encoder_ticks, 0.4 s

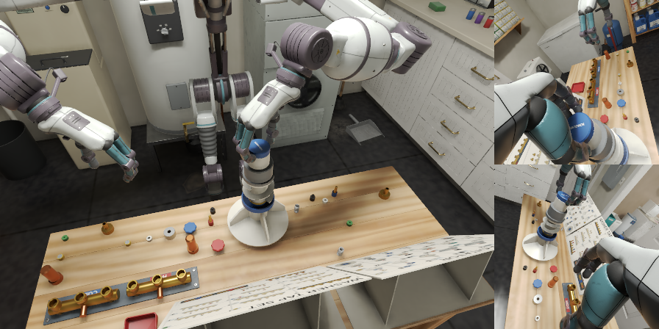R joints 101 83 -102 117 106 -49 -33, 528 -354 331, 0 1 -100, 53 85 1, 84, tips 21 6 153, 33 110 155, 9 110 154. L joints 68 41 -61 120 68 -72 10, 559 5 347, 0 1 -100, -50 87 1, 55, tips 22 -19 153, 34 -94 155, 9 -94 154. Torso joints 565. Camera 1079 -138 835, -68 15 -72, 23 97 -2
3195,2989,891,3374,3256,1492,1677,84,21,6,153,33,110,155,9,110,154,2826,2517,1352,3412,2819,1233,2167,55,22,-19,153,34,-94,155,9,-94,154,565

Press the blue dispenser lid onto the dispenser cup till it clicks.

3195,2989,891,3374,3256,1492,1677,83,21,6,153,33,110,155,9,111,154,2827,2517,1353,3412,2821,1231,2168,63,22,-16,153,34,-99,155,9,-100,154,565
